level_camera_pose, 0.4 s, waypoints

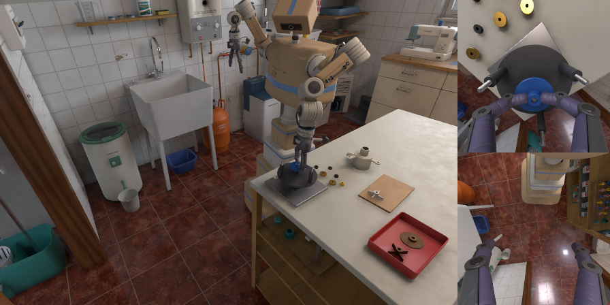R 20 367 1408, 0 100 0, 39 0 -92, 126, tips 0 -74 146, 0 74 147. L 244 599 798, -6 100 0, -2 0 -100, 16, tips 0 18 129, 0 -15 130. Base. Camera 702, -3 55 84, 100 5 0
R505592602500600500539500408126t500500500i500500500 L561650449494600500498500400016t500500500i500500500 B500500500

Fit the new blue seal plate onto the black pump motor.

L561655449494600500498500400002t500488494i500519489 B499500500
